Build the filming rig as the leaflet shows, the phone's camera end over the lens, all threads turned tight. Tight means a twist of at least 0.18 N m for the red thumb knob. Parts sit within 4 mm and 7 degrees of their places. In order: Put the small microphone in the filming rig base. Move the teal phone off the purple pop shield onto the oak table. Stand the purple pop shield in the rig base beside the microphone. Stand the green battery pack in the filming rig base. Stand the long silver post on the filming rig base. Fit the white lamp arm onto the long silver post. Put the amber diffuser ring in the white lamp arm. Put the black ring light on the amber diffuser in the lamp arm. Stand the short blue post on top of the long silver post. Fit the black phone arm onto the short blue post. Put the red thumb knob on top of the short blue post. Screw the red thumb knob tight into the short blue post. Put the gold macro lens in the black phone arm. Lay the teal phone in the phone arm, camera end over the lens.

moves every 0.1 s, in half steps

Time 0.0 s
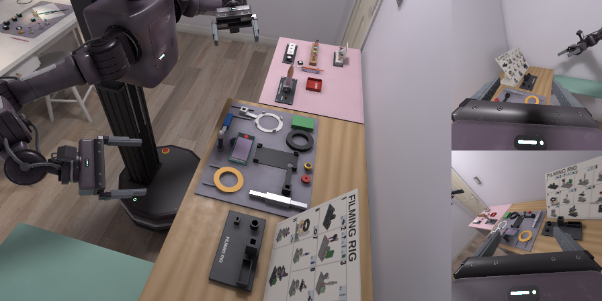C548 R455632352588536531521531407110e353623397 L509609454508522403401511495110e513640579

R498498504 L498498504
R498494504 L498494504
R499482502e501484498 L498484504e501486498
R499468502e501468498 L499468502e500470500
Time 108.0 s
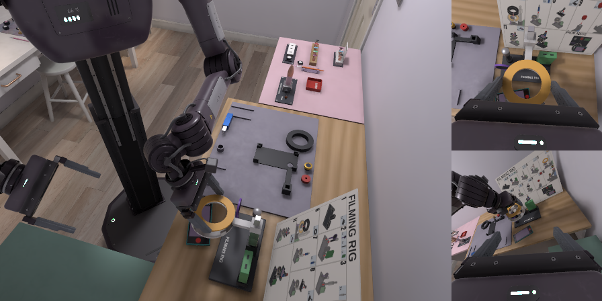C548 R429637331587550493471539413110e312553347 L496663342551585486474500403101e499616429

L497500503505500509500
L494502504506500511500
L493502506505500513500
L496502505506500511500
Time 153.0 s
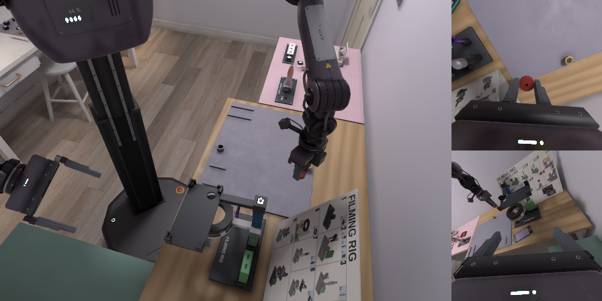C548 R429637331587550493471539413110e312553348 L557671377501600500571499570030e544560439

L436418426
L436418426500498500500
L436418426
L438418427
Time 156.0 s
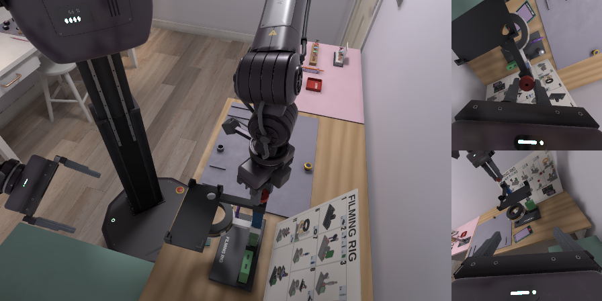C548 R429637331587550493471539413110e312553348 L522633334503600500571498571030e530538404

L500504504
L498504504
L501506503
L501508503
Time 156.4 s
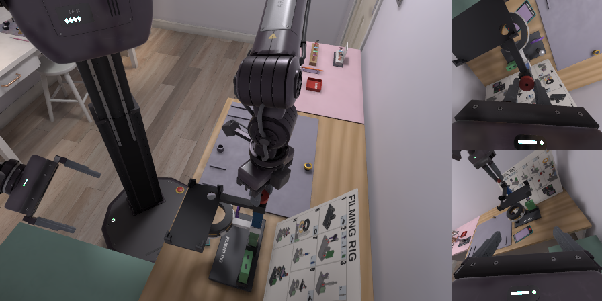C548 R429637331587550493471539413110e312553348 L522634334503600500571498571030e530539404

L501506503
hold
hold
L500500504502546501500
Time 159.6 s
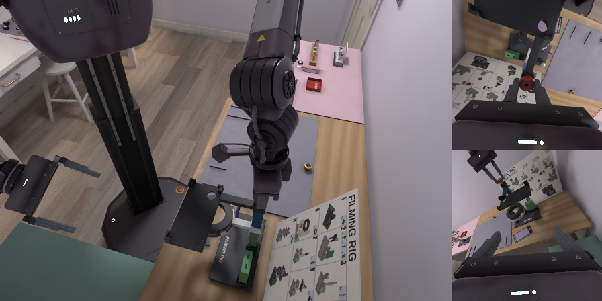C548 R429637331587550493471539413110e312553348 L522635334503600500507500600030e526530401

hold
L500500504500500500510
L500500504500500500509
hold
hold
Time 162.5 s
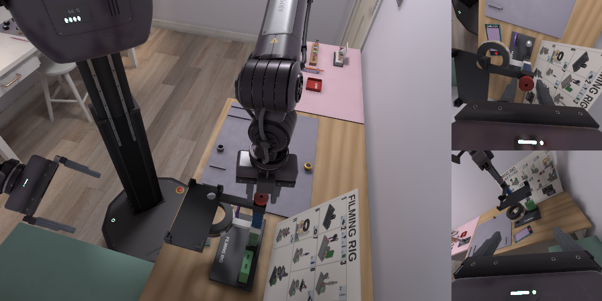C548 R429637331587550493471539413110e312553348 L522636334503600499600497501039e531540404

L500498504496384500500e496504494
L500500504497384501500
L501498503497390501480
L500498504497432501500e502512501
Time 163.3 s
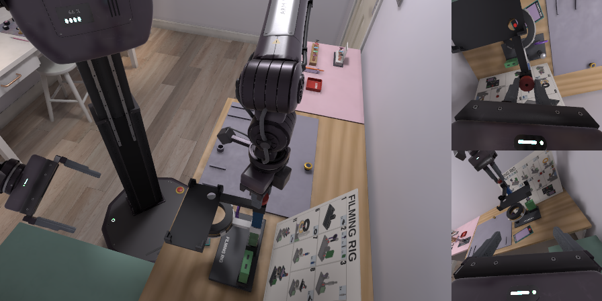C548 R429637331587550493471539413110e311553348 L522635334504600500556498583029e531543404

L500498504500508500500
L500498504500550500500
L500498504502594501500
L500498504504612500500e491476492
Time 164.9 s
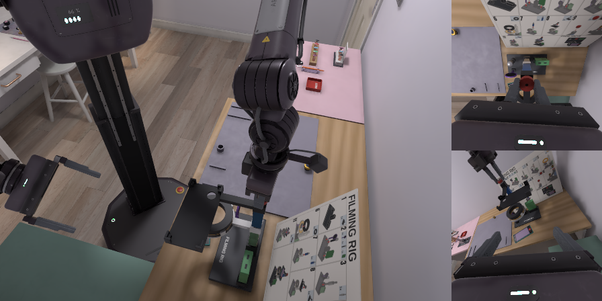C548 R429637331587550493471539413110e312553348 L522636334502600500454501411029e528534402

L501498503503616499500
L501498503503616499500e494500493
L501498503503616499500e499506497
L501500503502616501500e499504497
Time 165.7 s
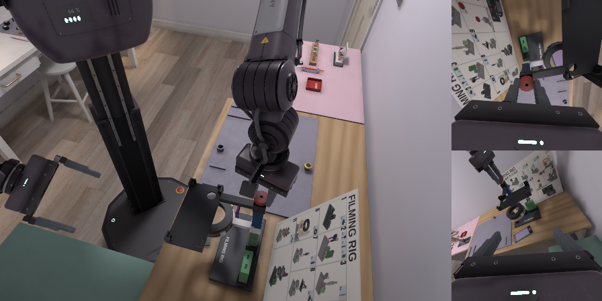C548 R429637331587550493471539413110e312553348 L522636334503600501422502562029e527533401

L501500503502616501500
L501500503502618501500
L500500504502610501500
L498498504500568500500
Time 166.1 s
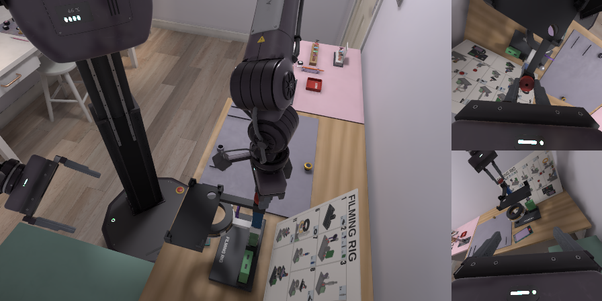C548 R429637331587550493471539413110e312553348 L522636334503600500497500600029e525530400

L501498503500524500500
L501498503
hold
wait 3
L498498504
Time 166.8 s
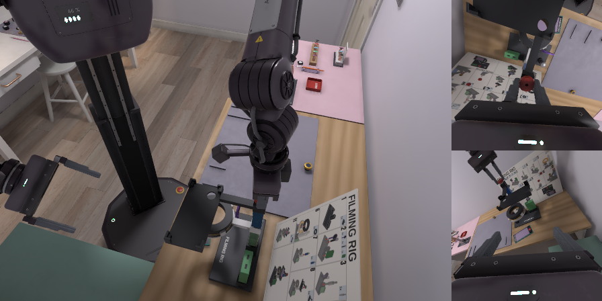C548 R429637331587550493471539413110e312553348 L522636334503600500507500600029e525529400

hold
hold
L499498502500500500510
hold
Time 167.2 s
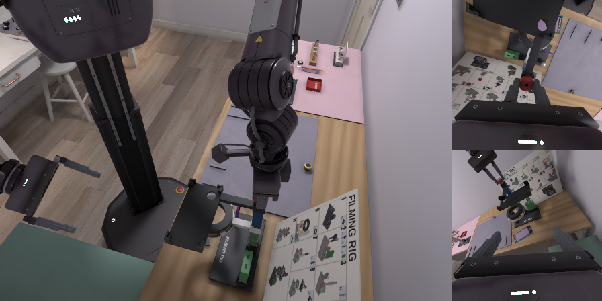C548 R429637331587550493471539413110e312553348 L522636334504600500507499600029e525529400

hold
hold
L500498504499492502500
L502498505497452501500
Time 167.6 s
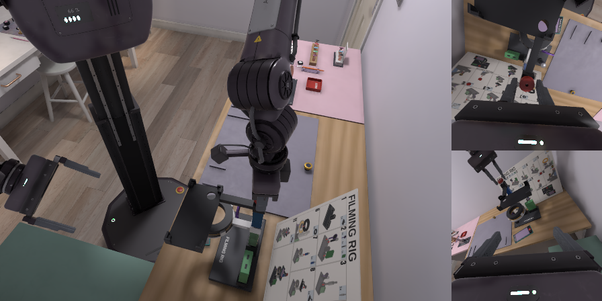C548 R429637331587549493471539413110e312553348 L521635334503600500505500600039e525529400

L502500505496408500500
L503500503496388500500
L501500503497386501500
L498500504497386501500
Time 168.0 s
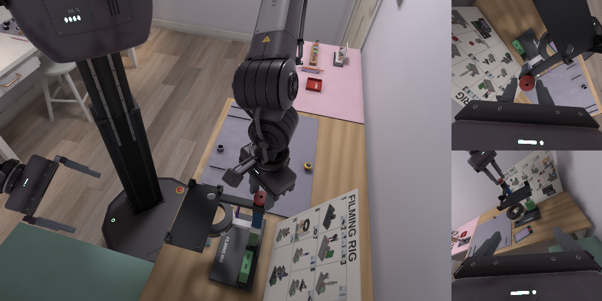C548 R429637331587550493471539413110e312553348 L522636334503600500434502575039e528535402

L498498504496386498500
L501498503496386498500
L501498503496386500500
L500500504496386500500e499508497
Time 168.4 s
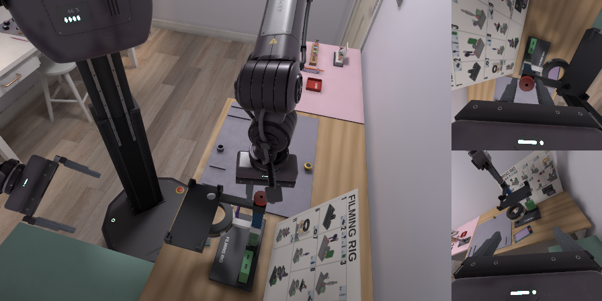C548 R429637331587550493471539413110e312553348 L521635334503600500400503498039e530541403

L500500504496384500500e497500497
L501498503496384500500e497500497
L500498504497386501500
L501498503497386501500e496504494
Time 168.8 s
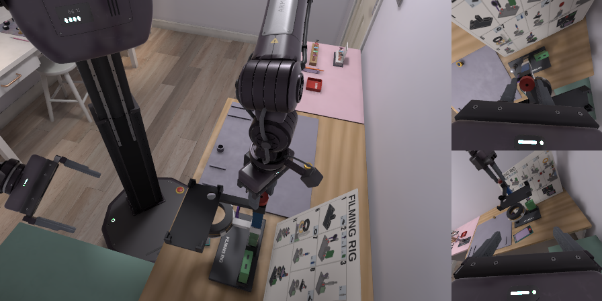C548 R429637331587550493471539413110e312553348 L521635334503600500437502422039e531541404

L501500503496384500500e497498497
L501498503496386500500e497498497
L500498504496386500500e497498497
L500498504496384500500
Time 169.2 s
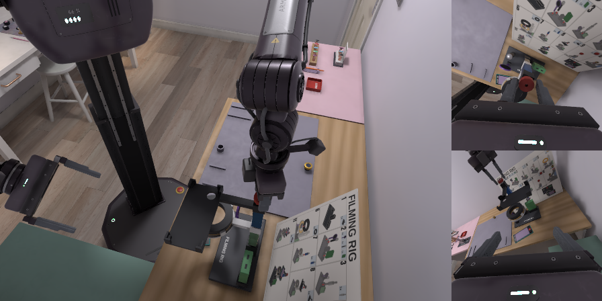C548 R429637331587550493471539413110e312553348 L522635334503600499519499402039e531540404

L500500504497384501500e496504494
L500500504497386501500e493498491
L499498502496386498500e493498491
L498500504496384500500e496502494
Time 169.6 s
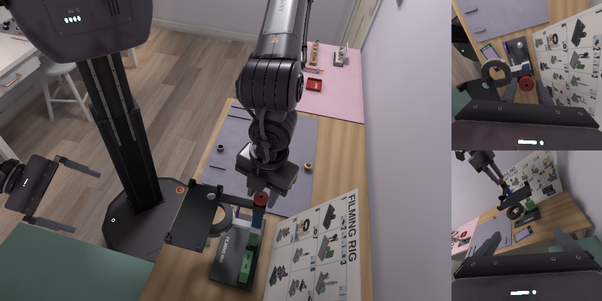C548 R429637331587550493471539413110e312553348 L522636334503600499588497452039e531541404

L500498504496386500500e496504494
L503498503496386500500e497500497
L501498503497392501480e496504494
L498498504497432501500
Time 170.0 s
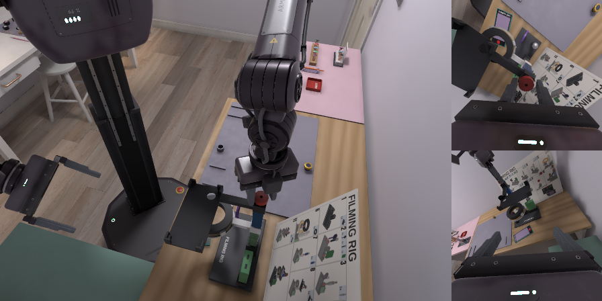C548 R429637331587550493471539413110e312553348 L522635334503600500594497534039e531541404

hold
hold
hold
hold
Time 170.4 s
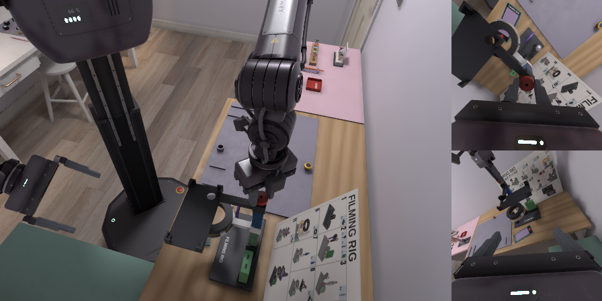C548 R429637331587550493471539413110e312553348 L521635334504600499590497544030e531541404

L500500504500508500500
L500500504502548501500
L500500504504592500500e488480488
L501500503504610500500
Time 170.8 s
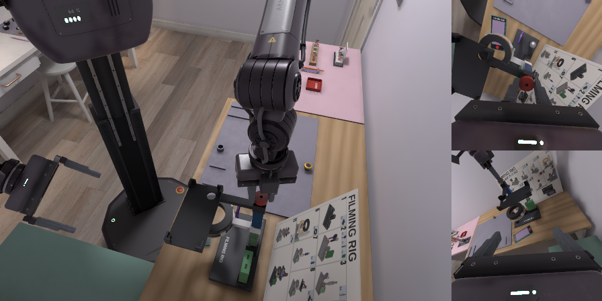C548 R429637331587550493471539413110e312553348 L521635334503600500600497498030e530539403

L501500503503614499500
L500500504503614499500e487474490
L501500503503616499500
L501500503503616499500e491490492
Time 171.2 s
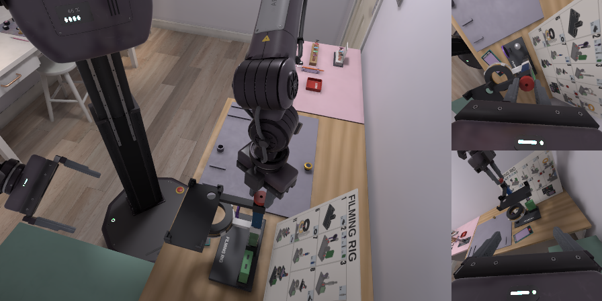C548 R429637331587549493471539413110e312553348 L521636334502600500563498422030e528533402

L501500503503610499500e499506497
L501500503503582499500
L501500503500554500500
L501500503500540500500
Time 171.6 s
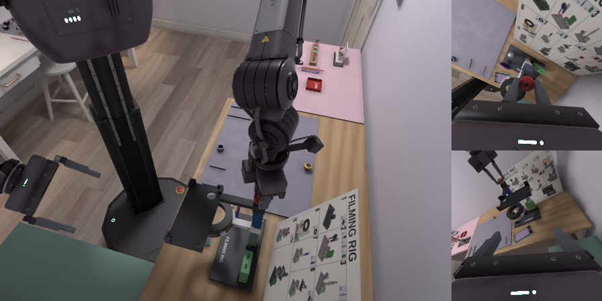C548 R429637331587550493471539413110e312553348 L522636334502600500512500401030e528533402

L501500503500538500500e504510502
L501500503500538500500
L501500503500542500500
L501500503500570500500e499504497
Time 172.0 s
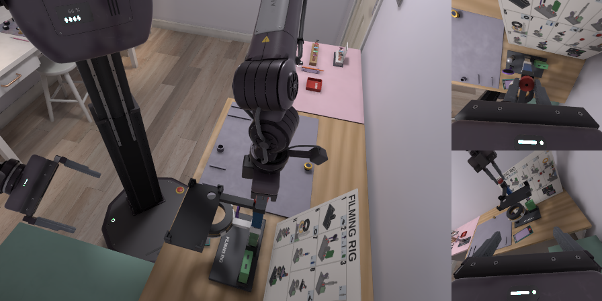C548 R429637331587550493471539413110e312553348 L522636334502600500478501402030e528533402

L501500503502598501500
L501500503502612501500e497502497
L501500503503614499500e501510498
L501500503502614501500e501508498
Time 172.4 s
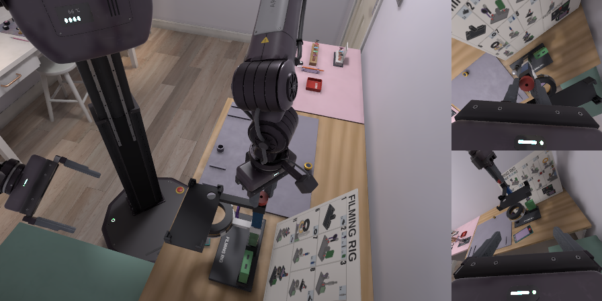C548 R429637331587550493471539413110e312553348 L522636334503600501413503451030e527534401

L501500503502614501500e497500497
L500500504502616501500e497500497
L500500504502616501500e499502497
L501500503502616501500e496502494
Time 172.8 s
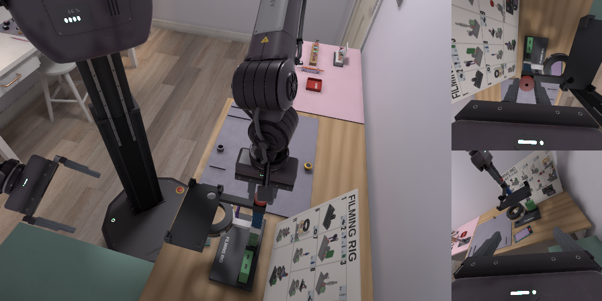C548 R429637331587549493471539413110e312553348 L522636334503600500407503536030e528533402

L501500503504614500500e496506494
L501500503503614499500e498508495
L500500504502614501500e499502497
L500500504502616501500
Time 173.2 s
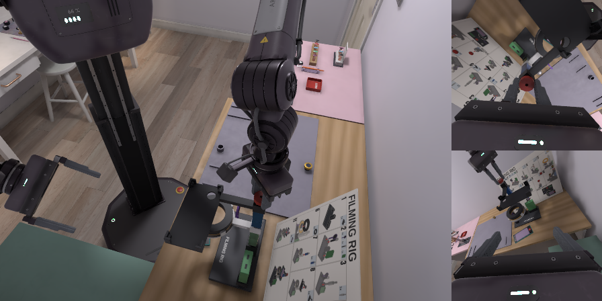C548 R429637331587549493471539413110e312553348 L522636334503600500467501594030e527533402

L501500503503608499500
L501500503503566499500
hold
L501500503500504500500
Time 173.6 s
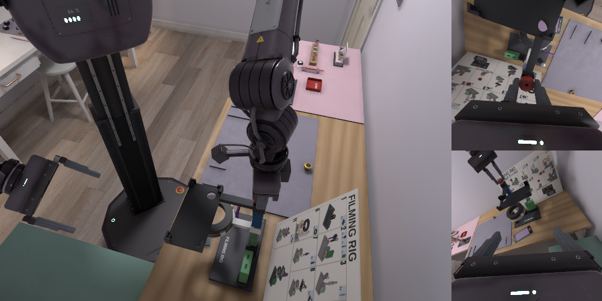C548 R429637331587550493471539413110e312553348 L522636334503600500507500600030e526530401

hold
hold
L500500504500500500510
L500500504500500500509
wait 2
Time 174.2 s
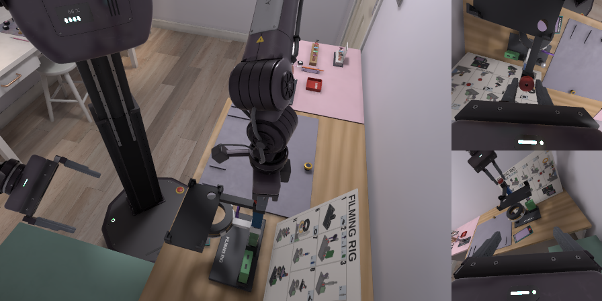C548 R429637331587550493471539413110e312553348 L521636334503600500507499600041e526530401

L501500503500492500500
L501498503497450501500
L501498503496408500500
L500498504496390500500
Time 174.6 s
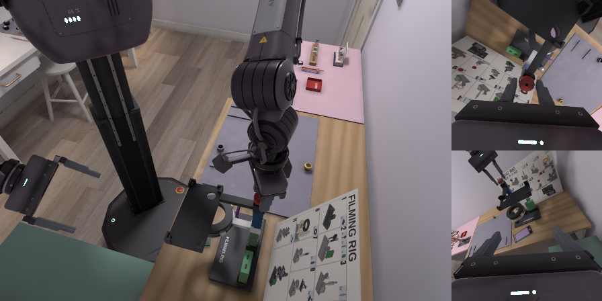C548 R429637331587550493471539413110e312553348 L522636334503600500472501596039e527533401

L500500504497386501500
L501500503497384501500
L501498503496384498500
L498498504496386498500
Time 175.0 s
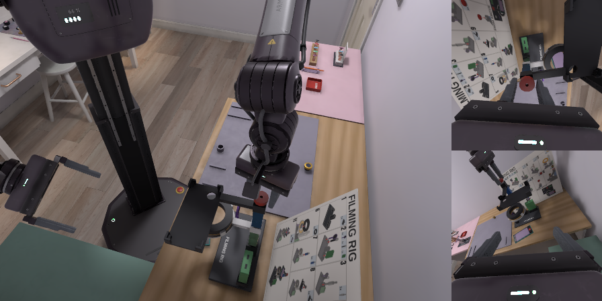C548 R429637331587550493471539413110e312553348 L522636334503600500408503540039e530539403

L498498504496386500500e501512498
L501500503496386500500e499506497
L501498503496386500500e497500497
L500500504497386501500e497500497
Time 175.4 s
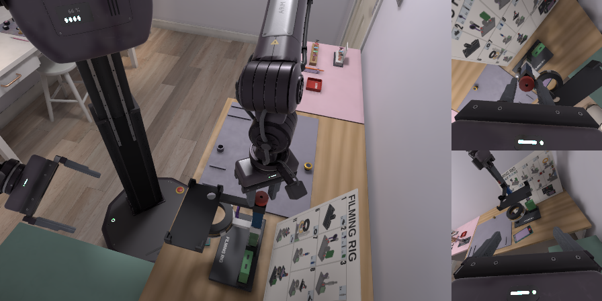C548 R429637331587550493471539413110e312553348 L522636334503600500410502456039e530541403

L501498503496386500500e497498497
L501498503496386500500
L500498504496384500500e499506497
L500500504497384501500e494496493
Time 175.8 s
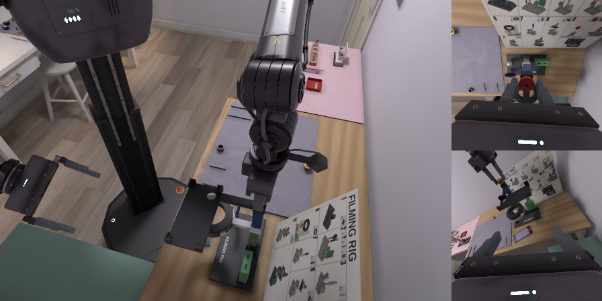C548 R429637331587550493471539413110e312553348 L522636334502600499477500403039e531541404

L501498503497386501500e494498493
L499498502496386500500e496502494
L500500504496384498500e499506497
L500500504497384501500e496504494
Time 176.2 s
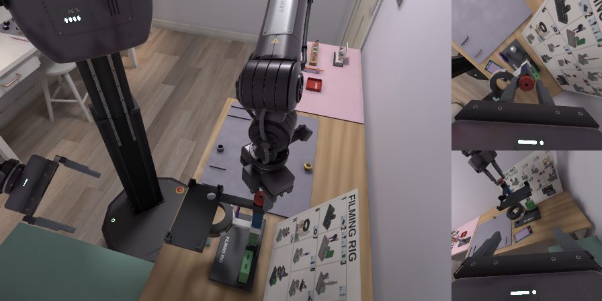C548 R429637331587549493471539413110e312553348 L522636334503600499560497420039e531541404

L500498504497386501500e496506494
L501498503496386500500e497498497
L500500504496386500500e496502494
L500498504496386500500e496502494
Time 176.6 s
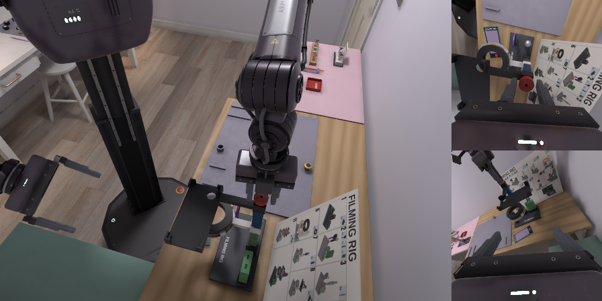C548 R429637331587550493471539413110e312553348 L522636334503600499600497493039e531541404

L500498504497392501480
L501498503497434501500
L500500504500478500500
hold
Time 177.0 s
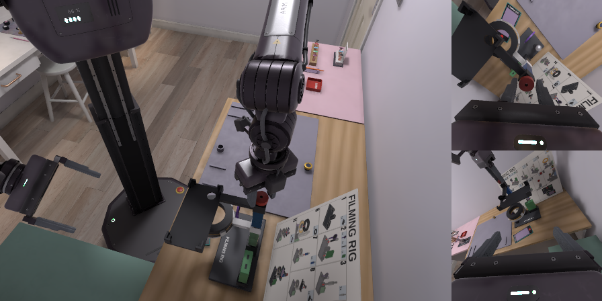C548 R429637331587550493471539413110e312553348 L522636334503600500590497544031e531543404

L501498503500500500500
hold
L501500503500508500500
L500500504500548500500e492484492
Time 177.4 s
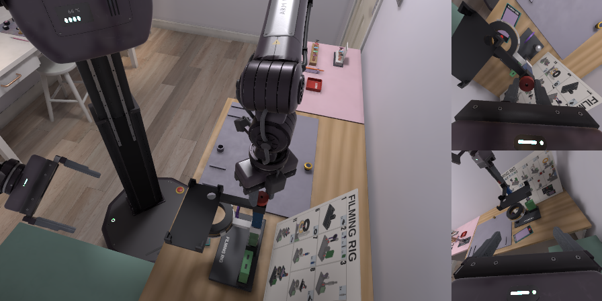C548 R429637331587550493471539413110e312553348 L522636334503600500591497542030e531543404

L500500504503592499500
L501500503503610499500
L501500503503614499500
L501500503503616499500e487474490
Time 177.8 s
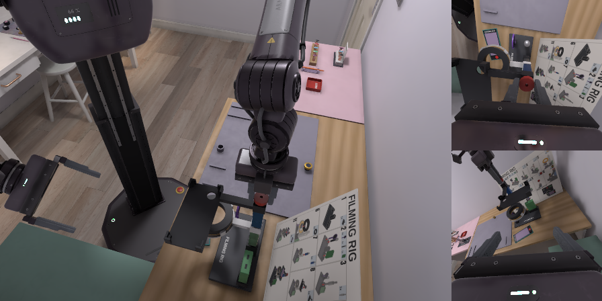C548 R429637331587550493471539413110e312553348 L522636334503600499594497467030e530538403

L501500503503616499500
L501500503503614499500e491488492
L501500503503614499500
L501500503503614499500e496502494
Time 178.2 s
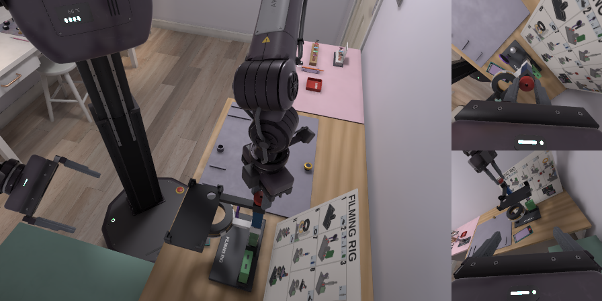C548 R429637331587550493471539413110e312553348 L522636334502600500535499406030e528533402

L501500503503614499500e501510498
L501500503503616499500
L501500503503616499500e497500497
L501500503502614501500e501508498
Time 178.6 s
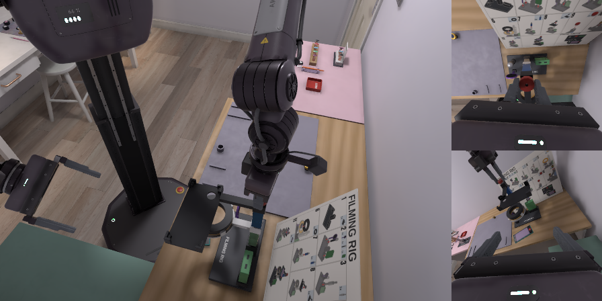C548 R429637331587549493471539413110e312553348 L522636334503600500451502413030e527533401

L501500503502614501500e499504497
L500500504502616501500e497500497
L500500504502616501500e499502497
L501500503502614501500e496502494
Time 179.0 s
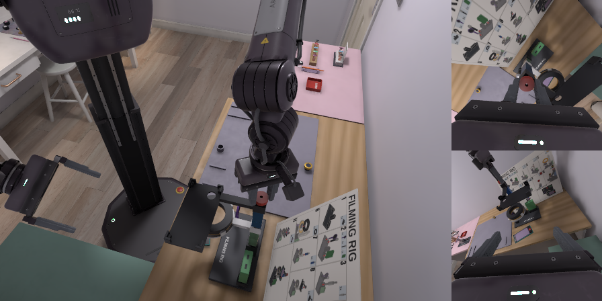C548 R429637331587549493471539413110e312553348 L522636334503600500402503482030e527533401

L501500503502614501500e499504497
L501500503503616499500e498508495
L501500503503616499500e496504494
L501500503504614500500e497502497
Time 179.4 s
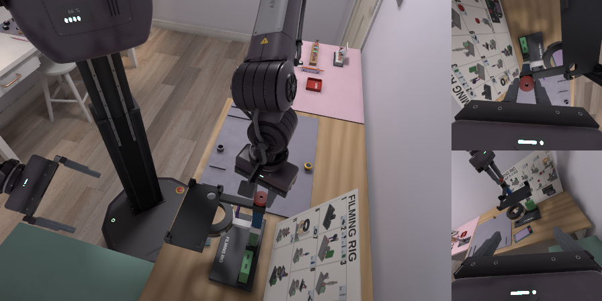C548 R429637331587550493471539413110e312553348 L522636334503600500423502564030e527534401

L500500504504614500500e497502497
L500500504502616501500
L500500504502608501500e492488494
L501500503503566499500
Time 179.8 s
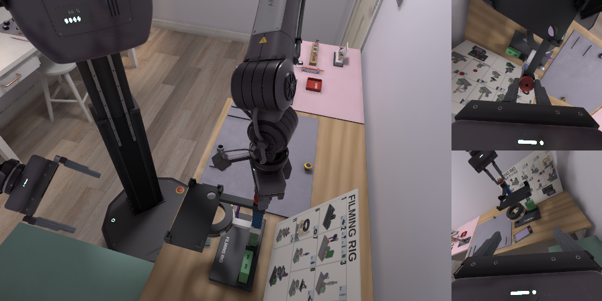C548 R429637331587550493471539413110e312553348 L521636334503600500497500600030e527532401

L501500503501524498500
L501500503500504500500
hold
hold
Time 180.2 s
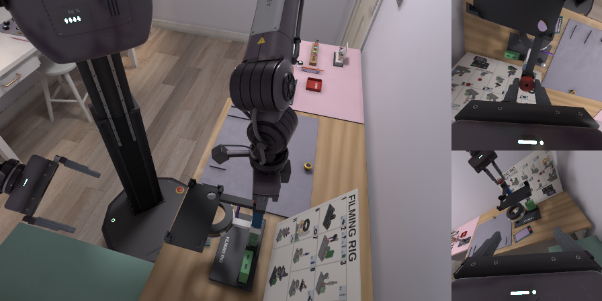C548 R429637331587550493471539413110e312553348 L522636334503600500507499600030e526531401

L500500504500500500510
L500500504500500500509
hold
hold
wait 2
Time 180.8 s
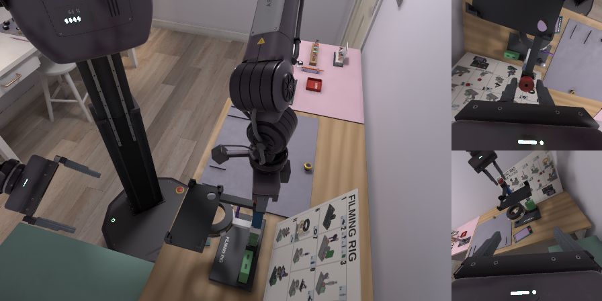C548 R429637331587550493471539413110e312553348 L522636334503600501507499600039e526531401

L501498503498492499500
L501498503497452501500
L501498503497408501500
L501500503496388500500
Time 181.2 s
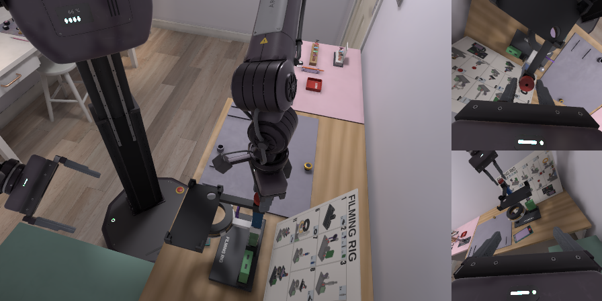C548 R429637331587550493471539413110e312553348 L522636334503600500472500596039e528534401

L500500504496386500500
L500498504497386501500
L500498504497386501500
L500500504496386498500
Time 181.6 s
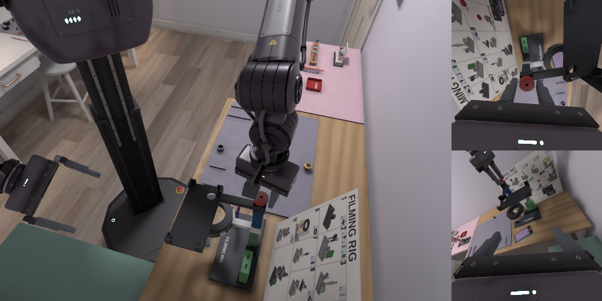C548 R429637331587550493471539413110e312553348 L522636334502600500409502540039e530540403

L501500503496384498500e498510495
L501498503496384500500e494494493
L501498503496386500500e497498497
L498498504496386500500e497500497
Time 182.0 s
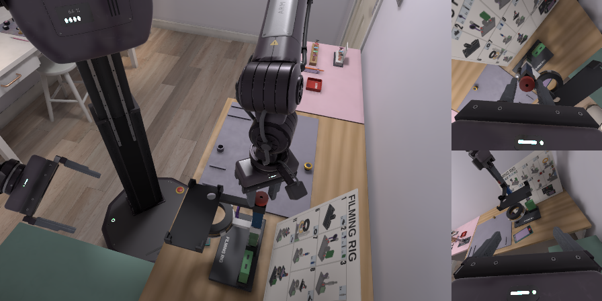C548 R429637331587550493471539413110e312553348 L522636334503600500410502456039e530541403

L500498504497384501500
L501498503497386501500e496504494
L501500503496386500500e497498497
L501500503496386498500e497498497
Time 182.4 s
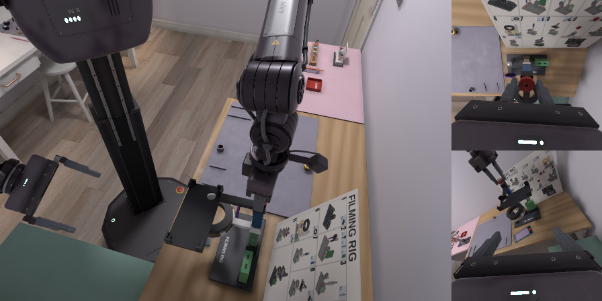C548 R429637331587550493471539413110e312553348 L522636334502600500476500403039e531541404

L500498504496384500500e499506497
L500496504496384500500e497498497
L500500504497386501500
L499500502497386501500e496504494
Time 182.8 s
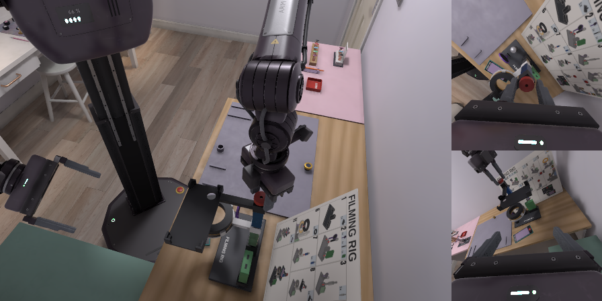C548 R429637331587550493471539413110e312553348 L522636334503600499559498419039e531542404

L501500503496384500500e494494493
L501498503496386498500
L500498504497386501500e496504494
L500498504496384500500e496500494
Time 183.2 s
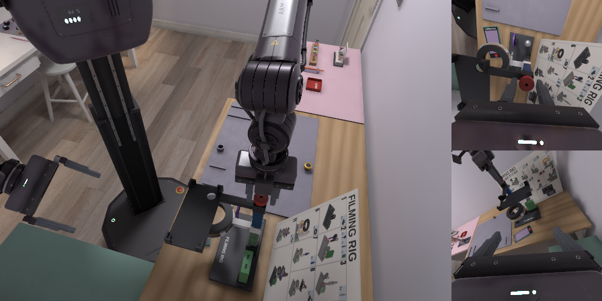C548 R429637331587550493471539413110e312553348 L522636334503600500600497494039e531542404

L500498504496392500480e497496497
L500500504497434501500
L500500504500478500500
hold
